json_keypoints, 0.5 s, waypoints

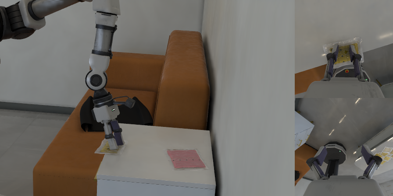R 680 -248 193, 0 0 -100, 0 -100 0, 96. L 504 373 20, 34 16 -93, 42 -91 0, 32. Camera 1651 -519 643, -71 63 -30, 65 76 6
{"right": {"points": [679.9, -248.2, 312.7, 679.6, -190.3, 192.6, 679.6, -306.3, 192.7]}, "left": {"points": [463.1, 354.0, 131.1, 514.4, 349.1, 19.6, 492.7, 396.4, 19.7]}}

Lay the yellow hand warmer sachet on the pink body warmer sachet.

{"right": {"points": [679.8, -247.4, 312.9, 679.6, -189.5, 192.9, 679.6, -305.5, 193.0]}, "left": {"points": [446.1, 340.1, 153.1, 502.0, 326.2, 40.5, 482.1, 403.2, 49.5]}}
